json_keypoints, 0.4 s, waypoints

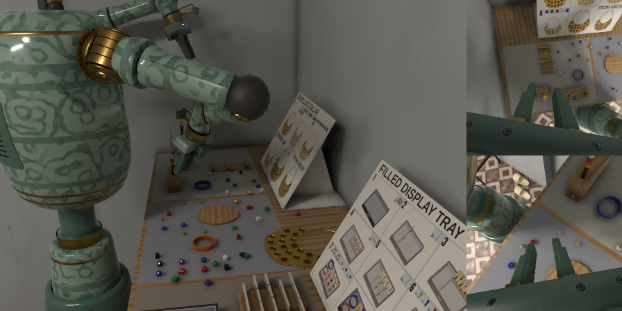R 258 -161 138, -8 50 -87, 99 16 0, 25. L 557 124 408, 19 -34 -92, -86 -50 0, 26. Base. Camera -505 -1140 591, 67 67 -32, 70 -71 -4
{"right": {"points": [266.8, -220.7, 241.5, 235.2, -164.8, 137.6, 280.2, -157.7, 137.7]}, "left": {"points": [533.9, 164.4, 518.6, 537.0, 112.2, 408.1, 577.0, 135.6, 407.9]}, "base": [0.0, 0.0, 0.000]}

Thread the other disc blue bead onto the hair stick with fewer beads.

{"right": {"points": [181.3, -267.7, 193.1, 149.2, -212.1, 89.2, 194.1, -204.9, 89.1]}, "left": {"points": [533.8, 164.4, 518.6, 537.0, 112.4, 408.0, 577.0, 135.8, 407.9]}}
